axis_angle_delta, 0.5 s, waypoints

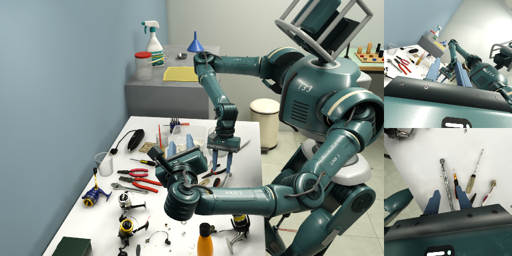R 360 -27 853, 15 24 -96, 84 -55 0, 39. L 552 230 1146, -21 -98 3, -88 20 42, 36. Base. Camera 691 967 1609, -19 -85 -49, -97 23 -2

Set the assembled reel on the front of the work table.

right position: 2.3 0.2 9.9; rotation: 0.84 -0.54 0.00 20.3; gripper: 5.0
left position: 0.0 0.0 0.0
base: 0.0 0.0 0.0
